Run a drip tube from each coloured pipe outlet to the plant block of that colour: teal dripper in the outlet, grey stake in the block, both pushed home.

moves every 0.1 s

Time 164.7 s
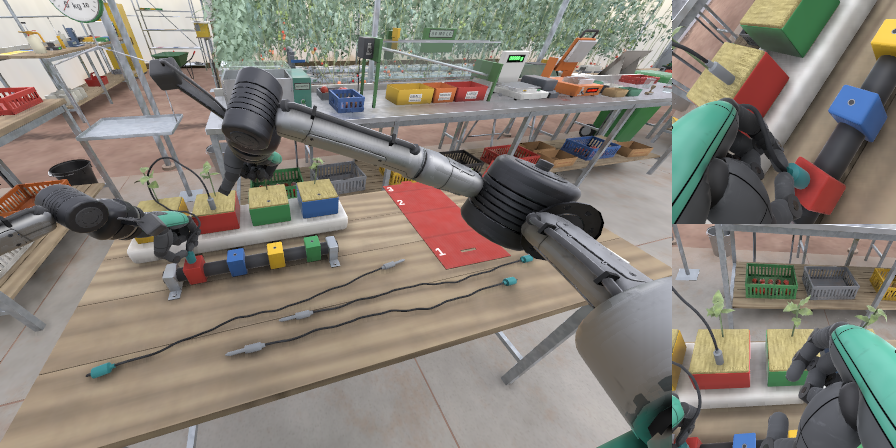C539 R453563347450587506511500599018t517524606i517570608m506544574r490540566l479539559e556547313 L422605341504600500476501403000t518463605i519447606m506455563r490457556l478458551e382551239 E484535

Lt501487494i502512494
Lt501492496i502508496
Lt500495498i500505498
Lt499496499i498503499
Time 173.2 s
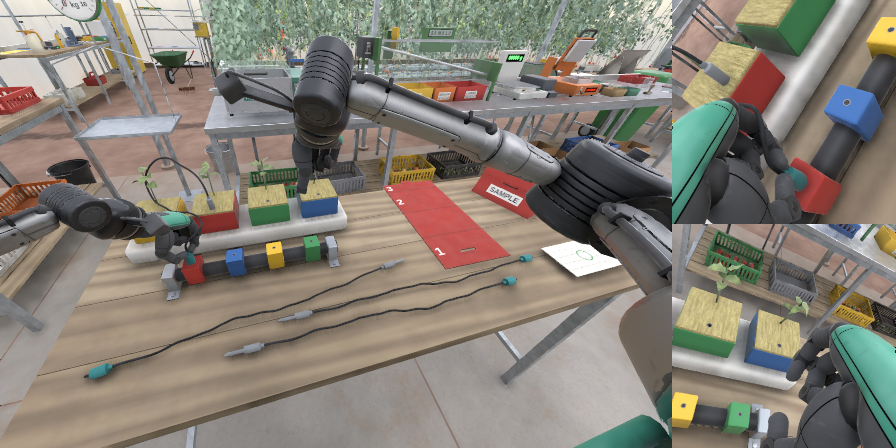C539 R485562347484599506500494600018t517524606i517570608m506544574r490540566l479539559e574541310 L422605340502600498476499403000t517463606i519445608m507455562r489457556l478458551e382551239 E484535

R520499500501499493500 L500479497500499502500t501503500i500496499m500502506l500500503e497489498
R533498500501497488500e520492493 L502470491500497506500t500509502i499489500m500501507r501502505l501502507e496484497
R543498500501496485500e526490490 L505469483500494511500t499511501i498488500m500501508r501502509l501501504
R548498500501496484500 L506472479500491515500i498491500m499500506
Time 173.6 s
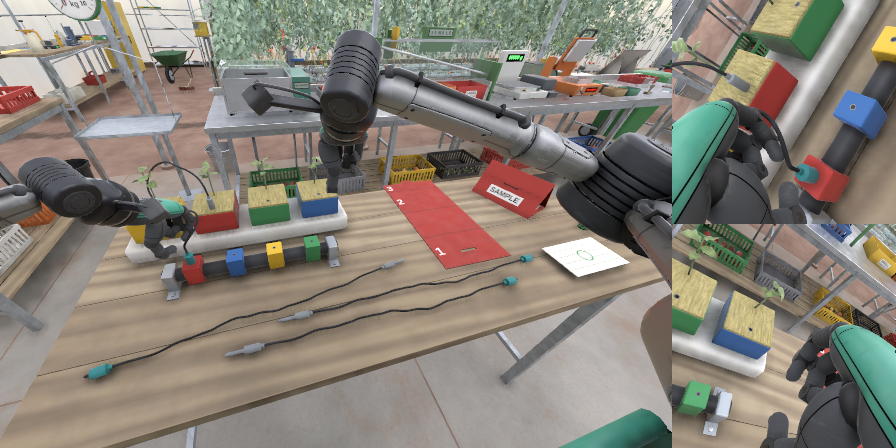C539 R500561347501600507495493600018t517524606i517570608m506544574r490540566l479539559e581538307 L423594335491600498482497402012t517472607i517434608m507457571r491460563l478460556e381546237 E484535

R550499500501496483500 L506475478500491516500i499495499m499500504l500500502
R549499500501496483500 L505476479499491516500i500499500
R548499500501496482500 L504477479499491516500i500501500m500500501
R547499501501496483500 L505477479499491516500i500502500l501501502
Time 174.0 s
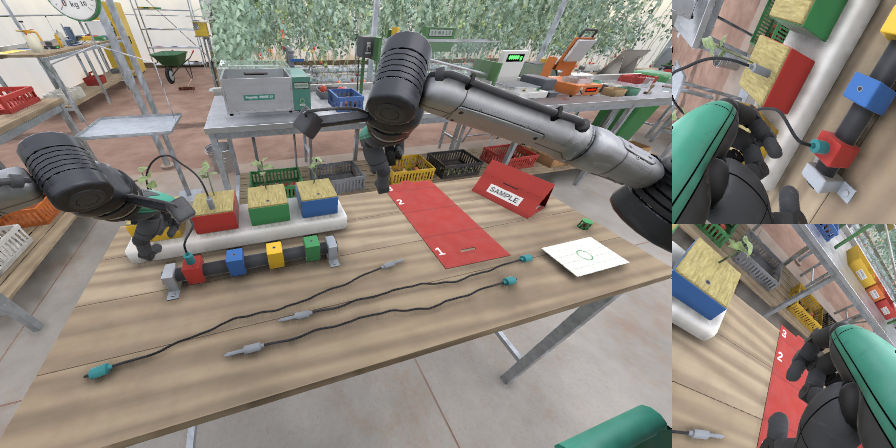C539 R522561348525596510487493599018t517524606i517570608m506544574r490540566l479539559e593536301 L424584326470595496496494400015t517474607i517431608m506457574r491459566l478460558e381540238 E484535

R548499500501496483500 L505477478499491516500
R548500500502496483500 L505477478499491516500
R548500500502496483500 L505477478499491516500e509484515
R548500500501496483500 L505477479499491516500
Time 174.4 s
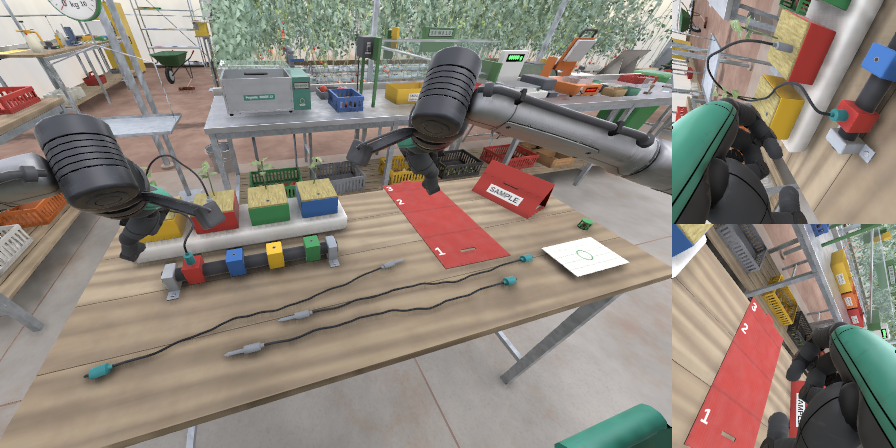C539 R542561348546587515479494598018t517524606i517570608m506544574r490540566l479539559e603536293 L425574317450586490511495401014t517474607i517432608m506457574r491460566l479461560e383535243 E484535

R548500500501496483500 L505477479499491516500e512482517
R548501500501496483500e523499472 L505478479499491516500e514474516
R548501500501496483500 L505478479499491516500
R543499500501497485500 L505479482499492514500e518462511
